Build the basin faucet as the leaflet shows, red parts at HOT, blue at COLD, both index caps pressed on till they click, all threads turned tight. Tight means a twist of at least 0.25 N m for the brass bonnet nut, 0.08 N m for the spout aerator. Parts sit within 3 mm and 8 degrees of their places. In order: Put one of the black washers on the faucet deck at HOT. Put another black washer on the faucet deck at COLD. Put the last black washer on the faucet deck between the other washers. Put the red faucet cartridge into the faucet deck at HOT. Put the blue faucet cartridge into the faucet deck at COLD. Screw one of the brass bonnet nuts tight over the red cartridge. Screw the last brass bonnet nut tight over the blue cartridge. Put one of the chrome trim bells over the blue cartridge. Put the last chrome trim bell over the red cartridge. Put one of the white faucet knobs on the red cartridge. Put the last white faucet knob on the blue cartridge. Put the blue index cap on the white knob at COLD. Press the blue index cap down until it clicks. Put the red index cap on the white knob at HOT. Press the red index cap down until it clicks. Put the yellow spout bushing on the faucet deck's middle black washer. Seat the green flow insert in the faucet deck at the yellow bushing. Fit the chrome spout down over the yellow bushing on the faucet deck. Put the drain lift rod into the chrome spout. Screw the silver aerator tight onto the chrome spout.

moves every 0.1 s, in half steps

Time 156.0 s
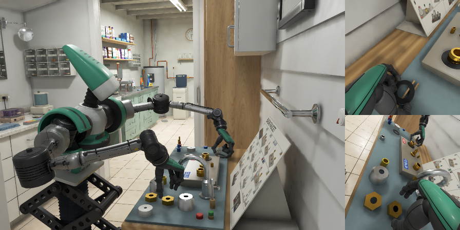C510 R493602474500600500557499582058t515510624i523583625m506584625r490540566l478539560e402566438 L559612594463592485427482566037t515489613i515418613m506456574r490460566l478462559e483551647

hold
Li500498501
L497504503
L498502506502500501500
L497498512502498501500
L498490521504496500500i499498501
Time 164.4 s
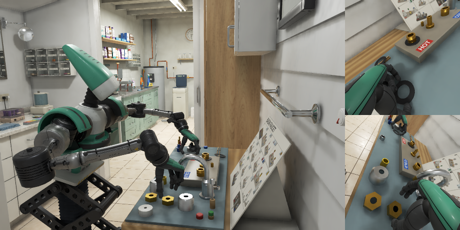C510 R493602474500600500557499582058t515510624i523583625m506584625r490540566l478539560e402566438 L519614601486597478415500553037t515489613i515418614m506456574r490460566l478462559e445566686

hold
hold
L502508501t501495495i502505494
L502510501
Lt500495495i501504495
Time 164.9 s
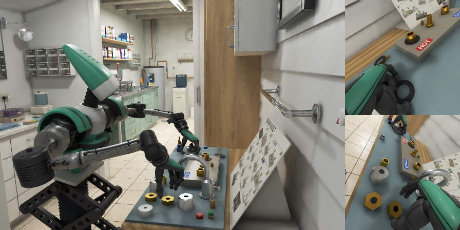C510 R493602474500600500557499582058t515510624i523583625m506584625r490540566l478539560e402566438 L519615601486597478415500553032t516486609i516421609m506456574r490460566l478462559e446566686

L501498498t499501501i500501500
L501472487t499498502i500504501m500500499r500500499l501499500e507490499
L501444470t499496502i500507500m500500497r500500497l501499498
L506430442t500493500i500507499
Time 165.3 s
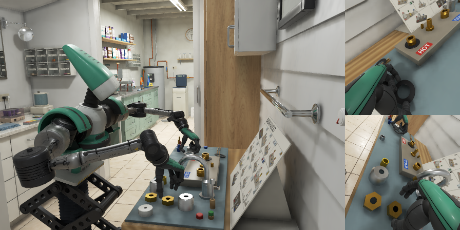C510 R494602474500600500557500582058t515510624i523583625m506584625r490540566l478539560e402566438 L519610599487597478415500553032t515486610i516422609m506456573r490460565l479461559e447565685

L506440414m500500497r500500497l501500497
L509450396498500499500m500500497r500500497
L509458392m500500497l500500498
L510464390m500500497r500500497l500500498
